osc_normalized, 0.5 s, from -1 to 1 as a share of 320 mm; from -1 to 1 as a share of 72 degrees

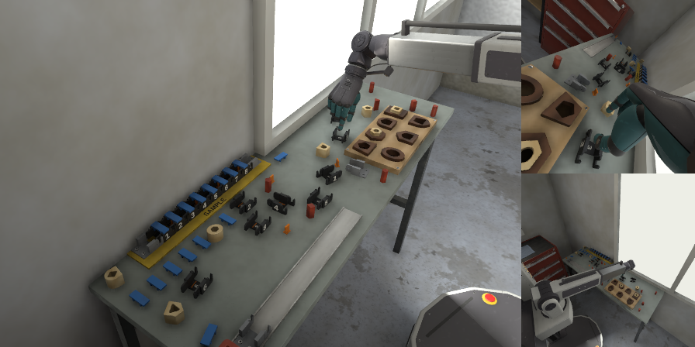R 681 148 84, 0 0 -100, -32 95 0, 25, tips 15 17 122, 15 78 123, 6 37 86, -9 31 78, -18 32 70. Base. Camera -68 1010 761, 63 -46 -62, -59 -81 0

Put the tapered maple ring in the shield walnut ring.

[-0.011, 0.228, -0.036, 0.002, 0.003, -0.005, 0.45, 0.000, 0.000, 0.000, 0.000, 0.000, 0.000, 0.000, 0.000, 0.000, 0.000, 0.000, 0.000, 0.000, 0.000, 0.000, 0.000, 0.000, 0.000]
